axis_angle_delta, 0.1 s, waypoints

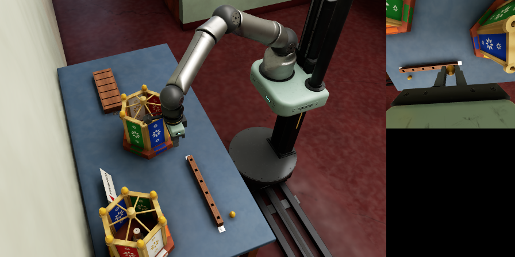R 633 265 201, 0 1 -100, -2 -100 -1, 20. Camera 852 1023 1202, -23 -60 -76, -93 36 0

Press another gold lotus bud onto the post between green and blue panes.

position: 3.5 -5.0 2.2; rotation: -0.20 0.04 0.98 1.3; gripper: 0.0
